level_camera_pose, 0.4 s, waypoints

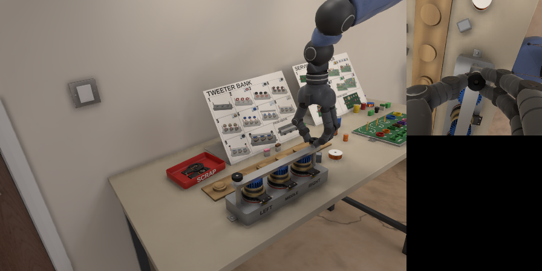R 308 385 770, 0 100 -1, 67 0 -75, 16, tips 0 -20 175, 15 19 176, -15 19 177. Base. Camera 1382, -4 40 92, 99 11 0
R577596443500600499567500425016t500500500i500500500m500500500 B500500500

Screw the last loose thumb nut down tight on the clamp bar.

R577596443500600500500500400001t500535481i500475489m500474488
